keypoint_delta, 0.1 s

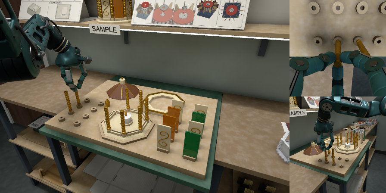R -286 320 661, 0 100 0, -81 0 -59, 10, tips 0 -13 153, 11 6 154, -12 7 153. Base. Camera 1242, -1 49 87, 100 1 0

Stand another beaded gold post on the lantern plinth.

R500501500492499494508499506t500514491i481489486m518489487 B500500500
